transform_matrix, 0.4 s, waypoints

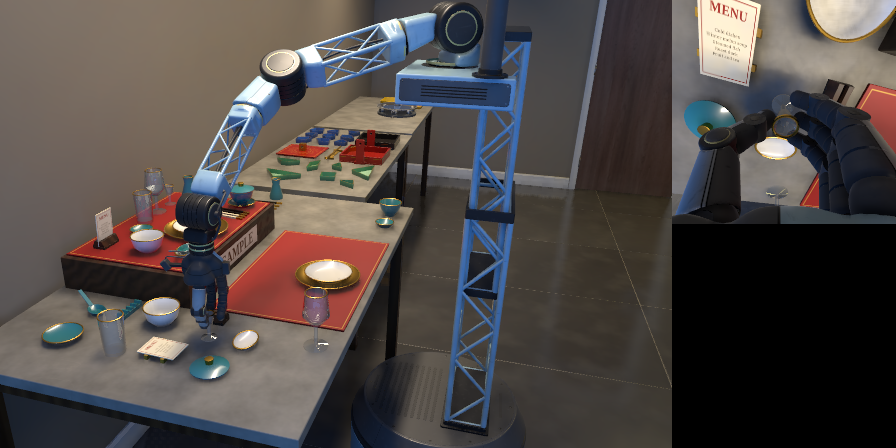R 553 614 67, 1 -2 -100, 18 -98 2, 22, tips 0 -23 177, 30 16 177, 0 23 179, -30 16 177. Base. Camera -96 1778 826, 25 -90 -37, -96 -27 2
matrix: 0.984 0.177 0.007 0.553 0.177 -0.984 -0.016 0.614 0.004 0.017 -1.000 0.067; gripper: 0.022; thumb: 0.000 -0.023 0.177; index: 0.030 0.016 0.177; middle: 0.000 0.023 0.179; ring: -0.030 0.016 0.177
base: 0.000 0.000 0.000

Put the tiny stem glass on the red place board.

matrix: 0.988 0.155 0.008 0.553 0.155 -0.988 -0.017 0.590 0.005 0.018 -1.000 0.105; gripper: 0.007; thumb: 0.000 -0.017 0.175; index: 0.030 0.015 0.177; middle: 0.000 0.014 0.177; ring: -0.030 0.015 0.177
